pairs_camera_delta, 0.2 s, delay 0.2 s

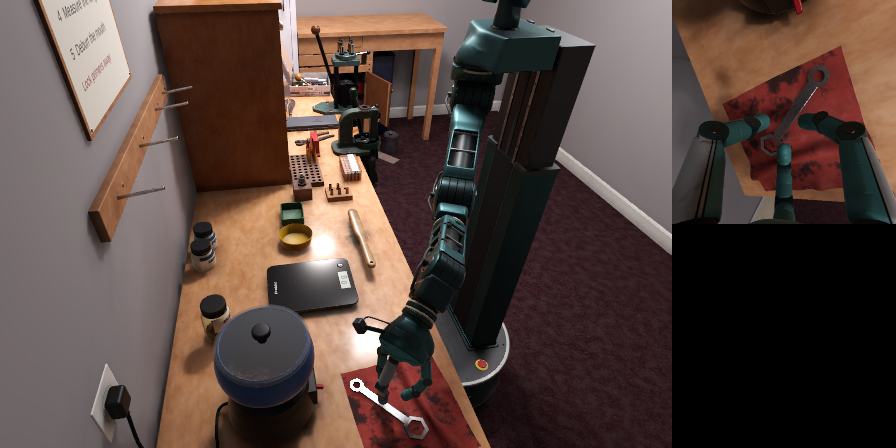R 105 315 805, -21 91 36, 59 -17 79, 39, tips 0 -28 152, 24 14 152, -24 14 152. Camera 796, 0 -79 -61

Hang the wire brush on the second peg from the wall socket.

position x=+1 y=-32 z=-25 grip=+1 index index_x=+0 index_y=+0 index_z=+0 middle middle_x=+1 middle_y=+0 middle_z=+1
